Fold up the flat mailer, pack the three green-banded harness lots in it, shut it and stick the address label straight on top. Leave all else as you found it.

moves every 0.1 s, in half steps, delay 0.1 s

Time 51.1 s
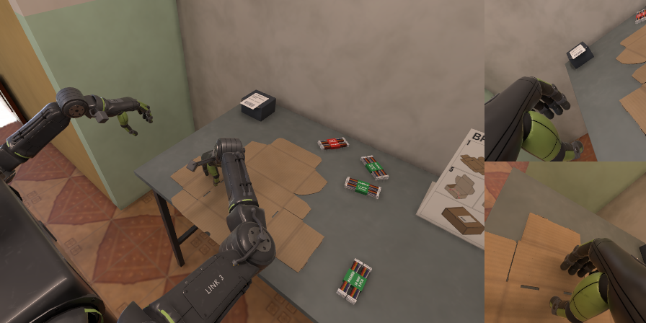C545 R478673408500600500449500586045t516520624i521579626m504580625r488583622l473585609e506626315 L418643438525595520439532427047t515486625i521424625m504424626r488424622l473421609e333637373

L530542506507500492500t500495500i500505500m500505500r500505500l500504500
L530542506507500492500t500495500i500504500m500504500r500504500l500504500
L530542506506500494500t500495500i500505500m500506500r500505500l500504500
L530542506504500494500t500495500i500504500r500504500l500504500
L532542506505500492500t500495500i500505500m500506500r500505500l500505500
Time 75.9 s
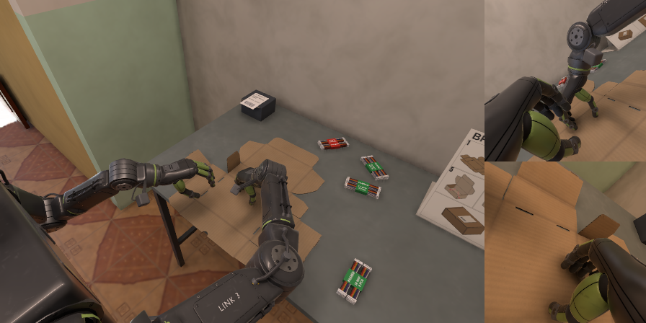C545 R507683399500600502449498586054t514514624i521582626m504583626r488583622l472585609e518625305 L471658377553584511426552458039t515480624i521426625m504426626r488425622l473424609e361665357

Rm499503502 L457576436497506492500
Rt502501500 L477574464498504494500
Ri500499500 L495564490
Rt503500500 L502558500
L504544502
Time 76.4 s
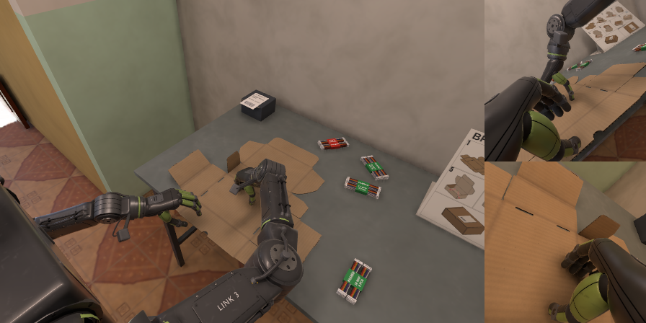C545 R507683399500600502449498586054t514513624i521583626m504582625r488583622l472585609e518625305 L465676367557582508427555460039t515480624i521427625m504427626r488426622l473424609e347665343

Rt503500500
hold
Rt503499500
Rm500505502
Rt504499501
hold
Rt504498501 L504500500
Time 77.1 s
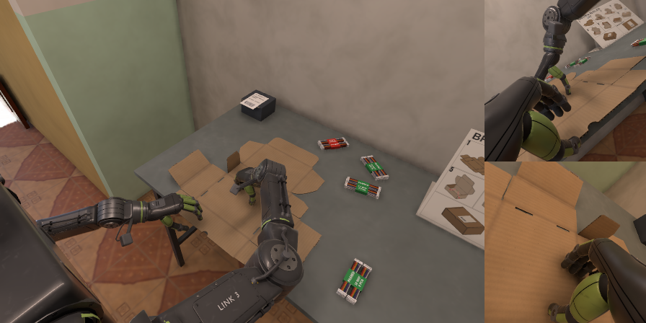C545 R507683399500600502449498586054t514513624i521582626m504582625r488583622l472585609e518625305 L465679367557582508427555460039t515480624i521427625m504427626r488426622l473424609e347665342

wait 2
Rt504497500
hold
Rt504496500 L504504502
L504524502
Ri499500500 L506544504
